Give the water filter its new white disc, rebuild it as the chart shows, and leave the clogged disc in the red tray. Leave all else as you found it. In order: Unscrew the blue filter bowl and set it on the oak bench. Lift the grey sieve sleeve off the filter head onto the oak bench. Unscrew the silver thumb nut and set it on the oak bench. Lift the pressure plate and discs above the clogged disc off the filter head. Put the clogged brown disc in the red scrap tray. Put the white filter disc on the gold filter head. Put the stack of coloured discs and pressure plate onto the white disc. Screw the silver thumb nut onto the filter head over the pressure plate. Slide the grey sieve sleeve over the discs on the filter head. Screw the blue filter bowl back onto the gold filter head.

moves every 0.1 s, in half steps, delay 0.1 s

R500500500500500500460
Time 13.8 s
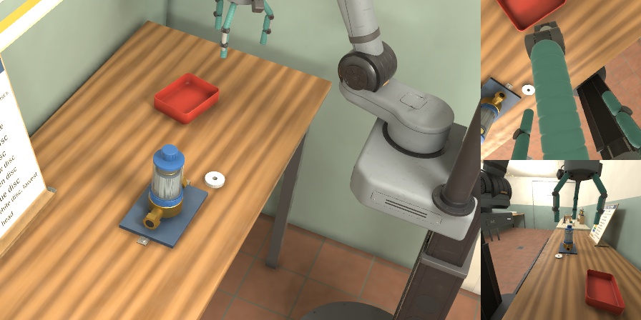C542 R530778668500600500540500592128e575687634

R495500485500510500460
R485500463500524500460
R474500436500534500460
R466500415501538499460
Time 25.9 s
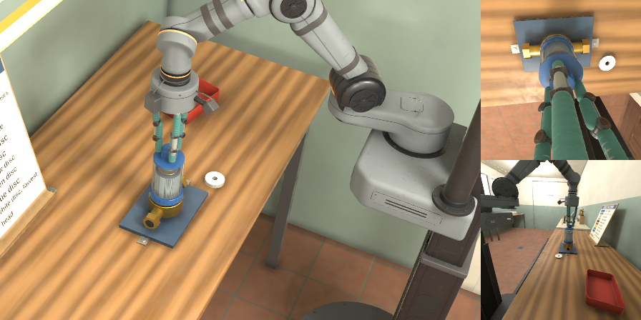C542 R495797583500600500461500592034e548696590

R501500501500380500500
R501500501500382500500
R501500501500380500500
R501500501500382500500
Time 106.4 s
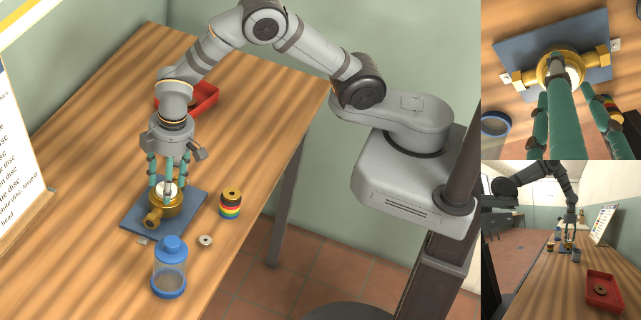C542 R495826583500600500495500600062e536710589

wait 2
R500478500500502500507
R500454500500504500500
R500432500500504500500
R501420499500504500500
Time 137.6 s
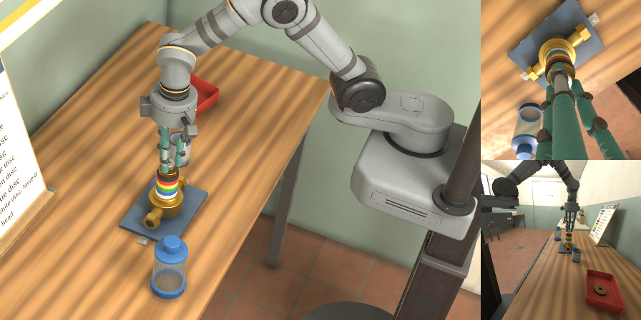C542 R495807584500600500543500590027e544699589

R499500499500620500500
R499500499500618500500
R499500499500620500500
R499500499500620500500
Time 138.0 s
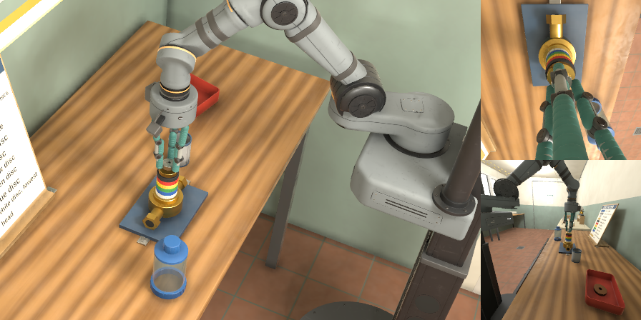C542 R495807583500600500598500522027e544699587

R499500499500622500500
R500500500500620500500
R500500500500620500500
R500500500500620500500
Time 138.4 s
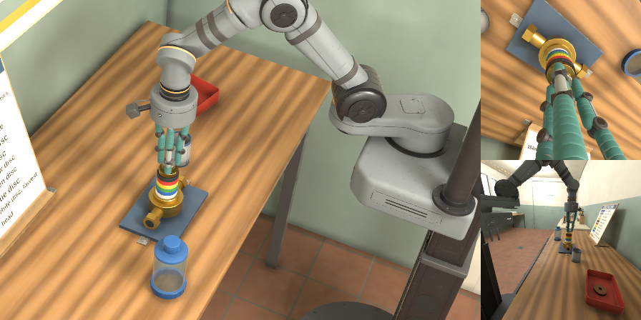C542 R495807583500600500571500429027e544699584

R500500500500612500500
R500500500500572500500
hold
R500500500499504499500
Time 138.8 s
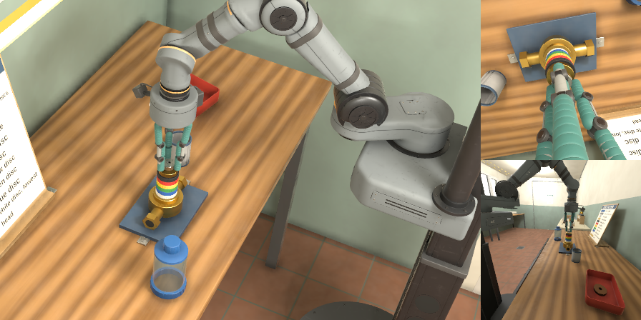C542 R495807583500600500514500401027e544699583

hold
R500500500500500500500
hold
hold
R500500500500496500512
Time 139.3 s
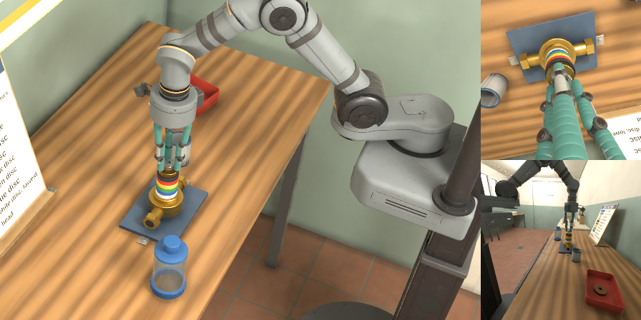C542 R495807583500600500513500401027e544699583

R500500500500486500500
R500500500500448500500
R500500500500410500500
R499500501500388500500
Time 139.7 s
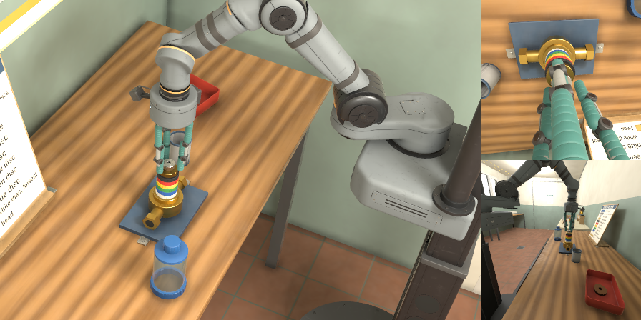C542 R495807583500600500539500408040e544699583

R500500500500382500500
R500500500500380500500
R500500500499380501500
R500500500499380501500
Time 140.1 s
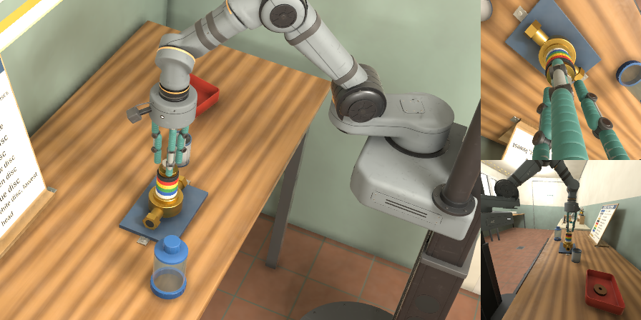C542 R495807583500600500596500471039e544699585

R501500501500380500500
R501500501500380500500
R500500500499382499500
R500500500499380499500
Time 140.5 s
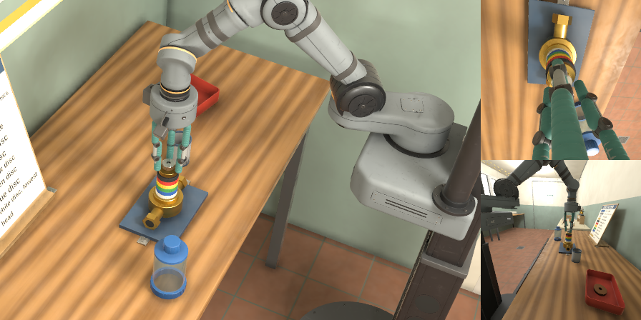C542 R495807583499600500583501556039e544699587

R500500500500380500500
R500500500500380500500
R500500500500378500500
R499500501500378500500
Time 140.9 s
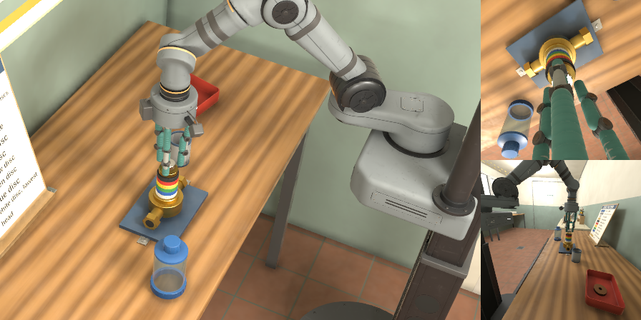C542 R495807583500600500508500600039e544699589

R500500500500380500500
R500500500499382499500
R500500500499380499500
R500500500500380500500
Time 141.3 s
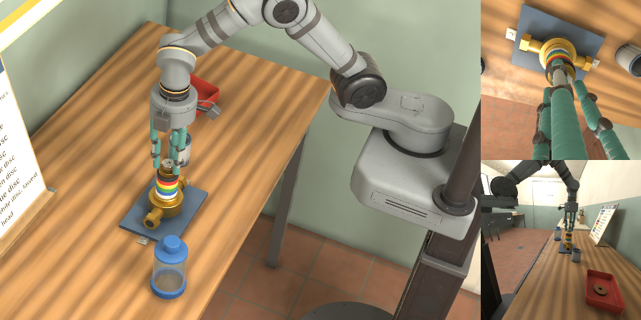C542 R495807583500600500420500559040e544701592

R500500500500380500500
R500500500500380500500
R500500500500380500500
R500500500500380500500
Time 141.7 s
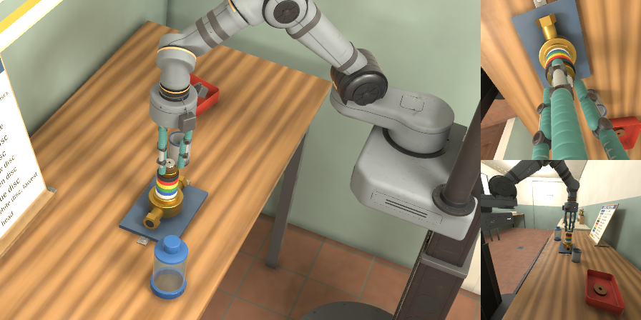C542 R495807583500600500401500485039e544701592

R499500501500380500500
R500500500500380500500
R500500500500390500500
R500500500500430500500
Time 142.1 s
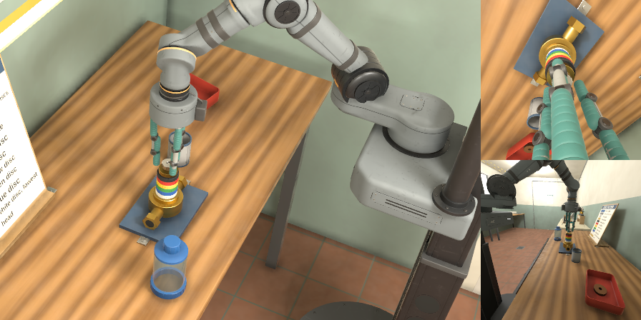C542 R495807583500600500458500409039e545702594

hold
hold
hold
R500500500499504499483
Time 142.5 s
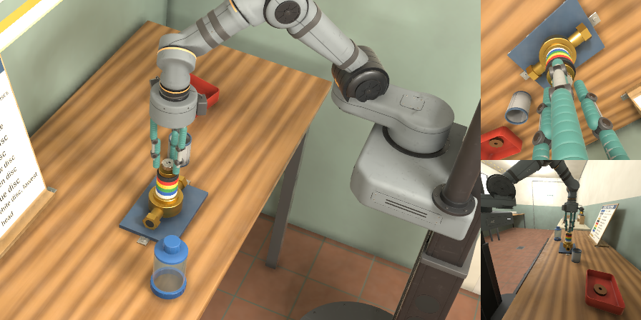C542 R495807583500600500468500405040e545702594

R500500500499514499500
R500502500500550500500
R500502500501590501500
R500500500501612501500
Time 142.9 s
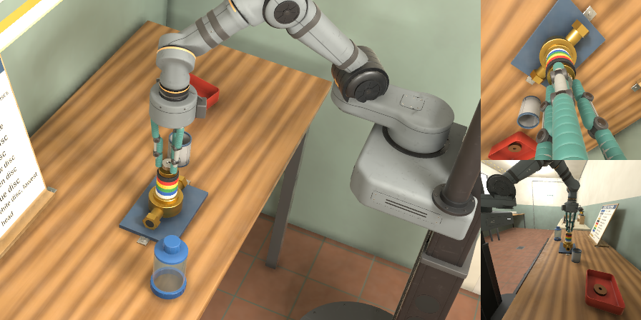C542 R495807583500600500444500417028e544702594

R500500500500618500500
R500500500500620500494
R500500500500620500500
R500500500500620500500
